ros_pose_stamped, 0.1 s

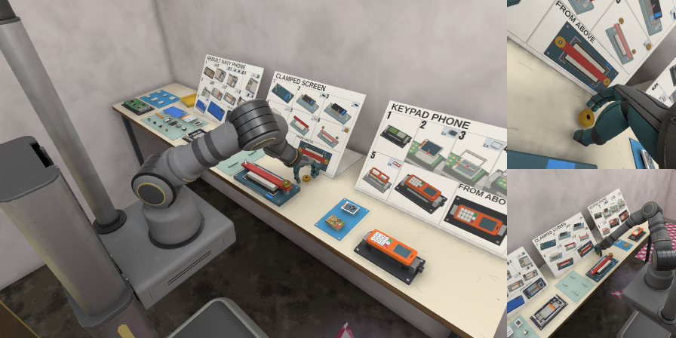R 534 -52 14, 7 -2 -100, 94 -34 7, 46, tips 12 10 104, 20 69 105, 5 69 105. Base. Camera -132 -576 680, 51 62 -59, 73 -68 -9
pose: {position: {x: 0.5344, y: -0.0518, z: 0.0139}, orientation: {x: 0.818, y: 0.574, z: 0.021, w: 0.029}}
gripper: {position: 0.0464}
thumb: {thumb_x: 0.0125, thumb_y: 0.0098, thumb_z: 0.1041}
index: {index_x: 0.0200, index_y: 0.0685, index_z: 0.1050}
middle: {middle_x: 0.0054, middle_y: 0.0690, middle_z: 0.1050}
base: {forward: 0.0000, left: 0.0000, turn_left: 0.000}

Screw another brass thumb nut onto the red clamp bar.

pose: {position: {x: 0.5345, y: -0.0515, z: 0.0136}, orientation: {x: 0.818, y: 0.574, z: 0.021, w: 0.029}}
gripper: {position: 0.0327}
thumb: {thumb_x: 0.0125, thumb_y: 0.0188, thumb_z: 0.1041}
index: {index_x: 0.0200, index_y: 0.0595, index_z: 0.1050}
middle: {middle_x: 0.0054, middle_y: 0.0610, middle_z: 0.1050}
base: {forward: 0.0000, left: 0.0001, turn_left: 0.000}
